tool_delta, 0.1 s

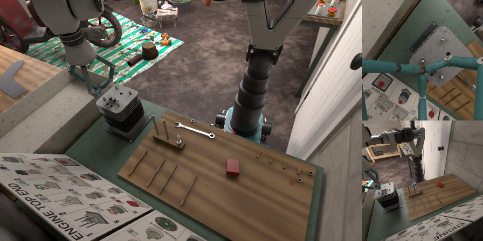R -313 470 510, 0 100 0, 95 0 -30, 10, tips 0 -11 165, 10 6 167, -10 6 167. Base. Camera 662, -6 78 62, 100 7 0

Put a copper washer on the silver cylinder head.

R500500502500500500490t500505497i494497497m506497497 B500500500
